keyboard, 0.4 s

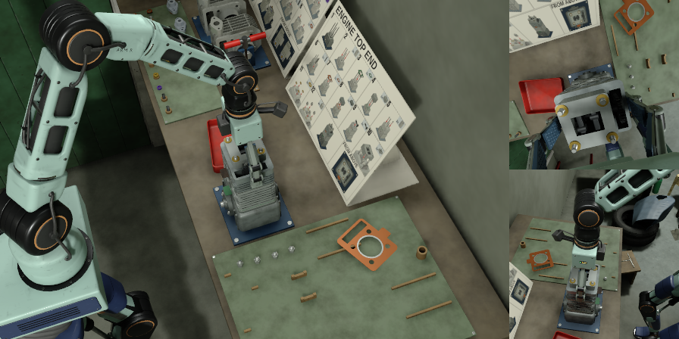R -101 1288 983, 0 100 0, 32 0 -95, 113. Base. Camera 1469, -5 80 60, 100 7 0

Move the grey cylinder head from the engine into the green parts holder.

> r11 s2 x9
